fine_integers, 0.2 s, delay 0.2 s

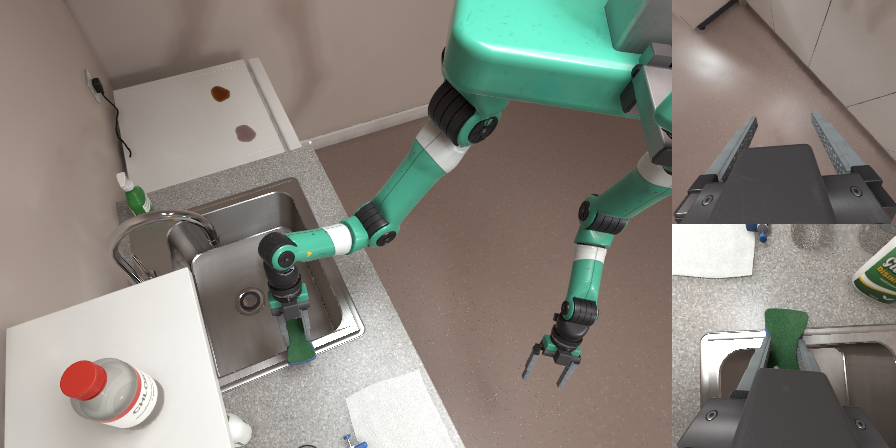R 343 -441 987, 39 20 -90, 46 -89 0, 36. L 237 200 750, 48 0 -88, 0 -100 0, 80. Base. Camera 592 -297 1909, -52 -12 -85, -23 97 0
34298,-44139,98676,-28794,-7066,-6608,3629,23733,19963,75049,-30442,1,-7755,8000,0,0,0

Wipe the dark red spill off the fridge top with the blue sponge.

33293,-44602,98523,-28994,-6601,-6560,3369,23782,19955,75055,-30437,4,-7772,8000,-4,-2,-3
